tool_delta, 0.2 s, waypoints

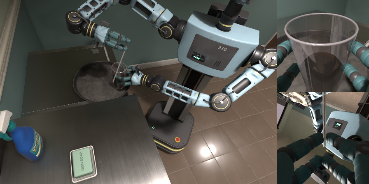R -11 429 585, 95 28 -15, 1 44 90, 0, tips 19 -5 131, 19 10 131, -19 5 131, -19 -7 131. L -32 671 640, -88 21 43, 44 1 90, 71, tips 19 41 131, 19 -45 131, -19 -41 131, -19 38 131. Camera 785, 8 79 61, 100 -10 0

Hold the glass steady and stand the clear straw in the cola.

R489510496514499521501t500506498i500491497m500493496r500507497 L498499499500499500485t500481498i500531496m500531493r500470493
